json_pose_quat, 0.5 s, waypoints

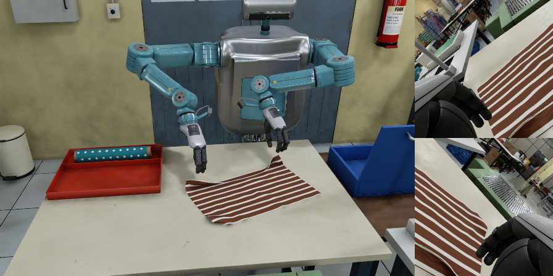R 557 -306 81, 9 1 -100, 98 18 9, 36, tips 15 22 125, 21 72 126, 4 73 125. L 457 -31 82, 8 3 -100, -91 -41 -9, 35, tips 15 -22 125, 21 -72 125, 4 -72 125. Base. Camera 1532 -347 685, -89 6 -46, 8 100 -2
{"right": {"position": [0.557, -0.306, 0.081], "rotation": [0.030, 0.641, 0.766, 0.033], "gripper": 0.036, "thumb": [0.015, 0.022, 0.125], "index": [0.021, 0.072, 0.126], "middle": [0.004, 0.073, 0.125]}, "left": {"position": [0.457, -0.031, 0.082], "rotation": [0.036, -0.839, 0.542, -0.027], "gripper": 0.035, "thumb": [0.015, -0.022, 0.125], "index": [0.021, -0.072, 0.125], "middle": [0.004, -0.072, 0.125]}, "base": [0.000, 0.000, 0.000]}

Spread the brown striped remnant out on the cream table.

{"right": {"position": [0.557, -0.305, 0.075], "thumb": [0.015, 0.021, 0.125], "middle": [0.004, 0.073, 0.126]}, "left": {"position": [0.457, -0.030, 0.076], "rotation": [0.036, -0.838, 0.544, -0.027], "thumb": [0.015, -0.021, 0.125]}}
